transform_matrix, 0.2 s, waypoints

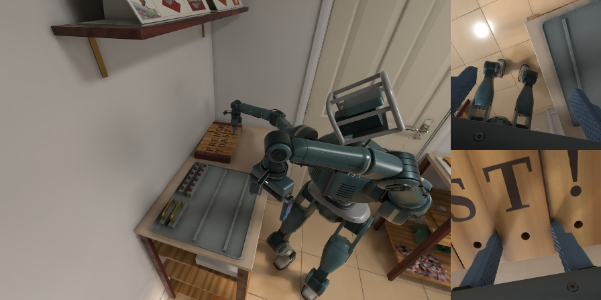R -25 -777 51, 1 -1 -100, -78 -62 0, 58. L 480 -34 359, 0 0 -100, 0 -100 0, 110. Base. Camera 814 199 854, -48 -63 -60, -79 61 -1
right matrix: 0.620 -0.785 0.010 -0.025 -0.785 -0.620 -0.011 -0.777 0.015 -0.001 -1.000 0.051; gripper: 0.058
left matrix: 1.000 0.001 0.001 0.480 0.001 -1.000 0.000 -0.034 0.001 0.000 -1.000 0.359; gripper: 0.110
base: 0.000 0.000 0.000

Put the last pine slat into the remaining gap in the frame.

right matrix: 0.616 -0.787 -0.003 -0.025 -0.787 -0.616 0.007 -0.776 -0.008 -0.002 -1.000 0.051; gripper: 0.048
left matrix: 1.000 0.001 0.000 0.480 0.001 -1.000 0.000 -0.034 0.000 0.000 -1.000 0.359
